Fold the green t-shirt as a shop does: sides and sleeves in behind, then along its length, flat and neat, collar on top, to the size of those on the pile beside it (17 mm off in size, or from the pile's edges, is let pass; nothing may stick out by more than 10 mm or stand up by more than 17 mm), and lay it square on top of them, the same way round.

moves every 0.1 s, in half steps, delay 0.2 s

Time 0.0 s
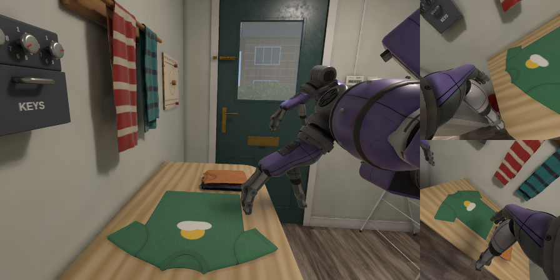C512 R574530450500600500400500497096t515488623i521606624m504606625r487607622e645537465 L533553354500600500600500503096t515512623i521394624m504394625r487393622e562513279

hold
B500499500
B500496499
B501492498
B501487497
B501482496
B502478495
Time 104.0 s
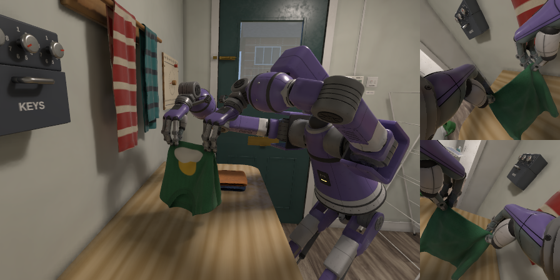C512 R472540435497598482457483412001t515543622i522558626m504559625r488552622e515533521 L500539418481598493565518574000t515458623i516443626m504444625r487450622e576501384

R504496512500522500500 L491496491500522500500
R505496510500520500500 L490496492500520500500
R505496510500518500500 L489496494500518500500
R503496509500518500500 L487498494500518500500
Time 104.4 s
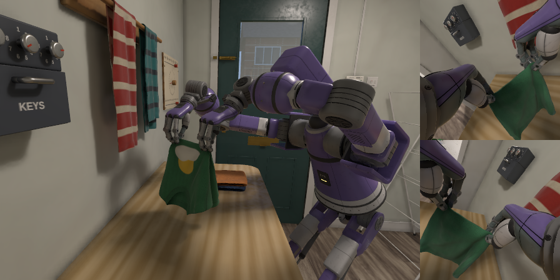C512 R473539438494598483442482420001t515543622i522558626m504559625r488552622e516532525 L497539416480598497576517562000t515458623i516443626m504444625r487450622e578503379

R502498507500518500500 L487498494499518502500
R504498508500516500500 L489498494501518503500
R504498508500516500500 L489498496502516501500
R502498507500516500500 L489498496500514500500
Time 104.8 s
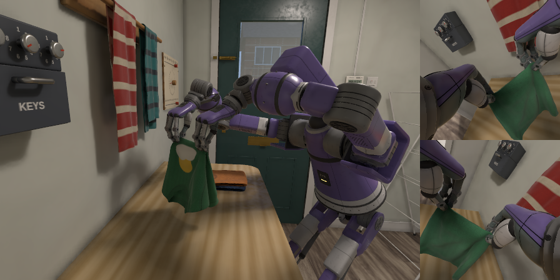C512 R474538440492598483432482429001t515543622i522557626m504559625r488552622e517531527 L495538415479598499584518551000t515458623i516443626m504444625r487450622e579505376

R502498507501514498500 L488498498500514500500
R502500507503512499500 L491500497500514500500
R503500505502512501500 L491500497500512500500
R503500503500512500500 L491500497500510500500
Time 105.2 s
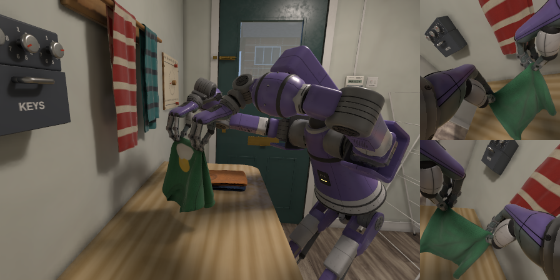C512 R474538442491598485425483436001t514543622i522557626m504559625r488552622e517530528 L492538414480598502589518542000t516458623i516443626m504444625r487450622e580507374

R501498503500510500500 L492500497500510500500
R501500504500508500500 L492500499500508500500e501498498
R501500503500508500500 L494498498500508500500
R501500503500506500500 L494498500500508500500
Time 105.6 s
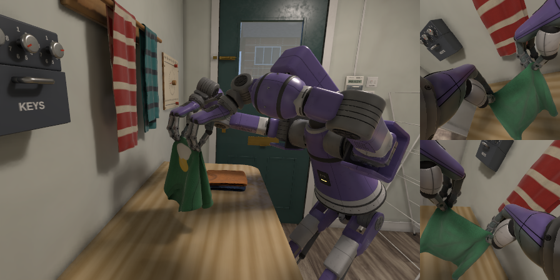C512 R474537442489598486420483442001t514543622i522557626m504559625r488552622e517529528 L490538414480598504592517535000t516458623i516443626m504444625r487450622e580509372

R501502503500506500500 L496502499500506500500
L496500499500504500500
R499500502500504500500 L496500499
L497500501500502500500
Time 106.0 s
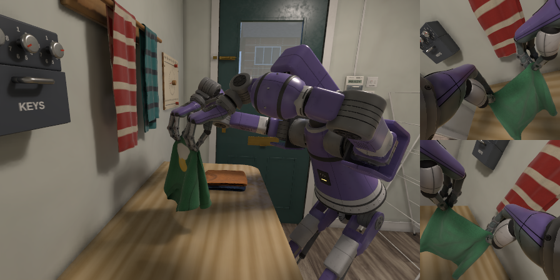C512 R475538443488598486417483446001t514543622i522557626m504559625r488552622e517529528 L489538414480598504594517530000t516458623i516443626m504444625r487450622e580509372

hold
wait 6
R501498498 L499498497
R499496497 L497498497
R496496494 L496496494
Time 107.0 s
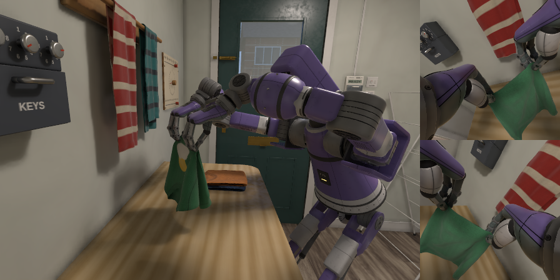C512 R475538443488598486417483447001t514543622i522557626m504559625r488552622e517529528 L489538414481598505594517529000t516458623i516443626m504444625r487450622e580509372

R494494494 L496494494
R492492491 L494492492
R493490489 L493490489
R491490489 L491490489
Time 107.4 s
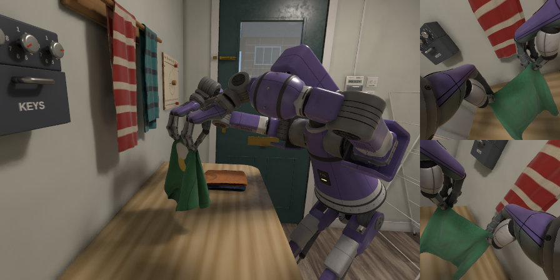C512 R474537442488598486417483447001t514543622i522557626m504559625r488552622e517528527 L488537413481598505594517529000t516458623i516443626m504444625r487450622e580509372

R491492489 L491492489
R492492491 L492492491
R494494492 L494494492
R496494494 L496494494
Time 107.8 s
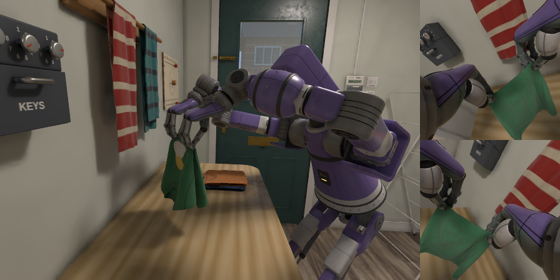C512 R472535440488598486417483447001t514543622i522557626m504559625r488552622e516527524 L486535410481598505594517529000t516458623i516443626m504444625r487450622e579509373

R497496497
R499498497 L499498497
hold
hold
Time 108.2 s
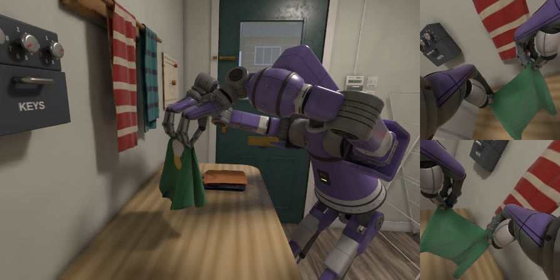C512 R471534438488598486417483447001t514543622i522557626m504559625r488552622e516526522 L485534409481598505594517529000t516458623i516443626m504444625r487450622e579509373

hold
hold
hold
hold
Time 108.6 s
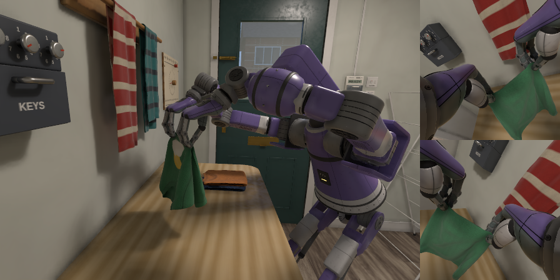C512 R471534438488598486417483447001t514543622i522557626m504559625r488552622e516526522 L485534409481598505594517529000t516458623i516443626m504444625r487450622e579509373

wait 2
B497500494
B491500482
B483499467
B475499453
B469499441
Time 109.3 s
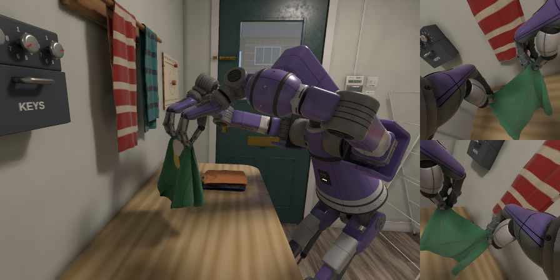C512 R472534444488598487415483450001t514543622i522557626m504559625r488552622e518526525 L485534414481598505595517526000t516458623i516442626m504445625r487450622e578509375

B464499432
R502498500 B462499428
B461499426
B462499427
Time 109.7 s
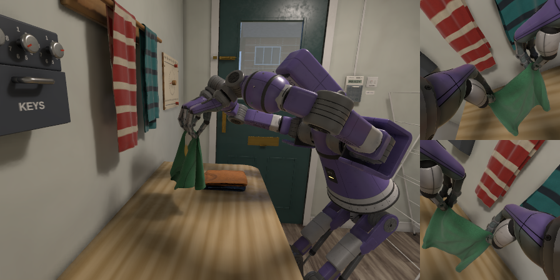C512 R481534479486598489408483466000t513543622i522557625m504559625r488552622e539526548 L489534447482598509598517509000t517458623i516442626m504445624r487450622e574509390

B465499431
B470499441
B475499451
B481499464
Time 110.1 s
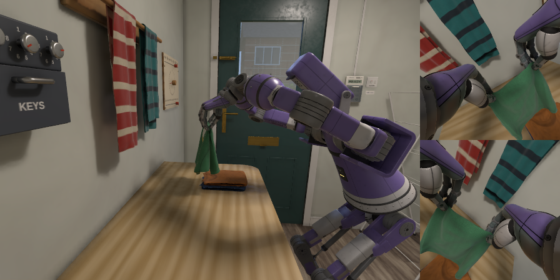C512 R500533517483598492403482486000t513543622i522557625m504559625r488552622e572526572 L502533484484598512598517489000t517458623i516442626m504445624r487450622e572509410

B489499478
L498502498502500500500
hold
hold
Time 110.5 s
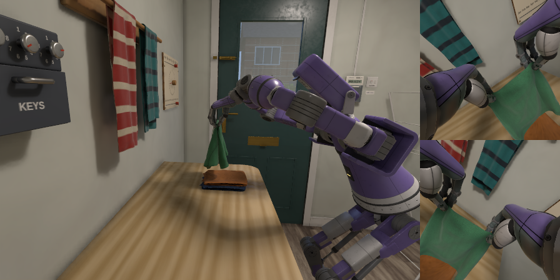C512 R512533532483598494402482495000t513543622i522557625m504559625r488552622e591526582 L510533499485598513596518479000t517458623i516442626m504445624r487450622e573509421

hold
hold
hold
hold
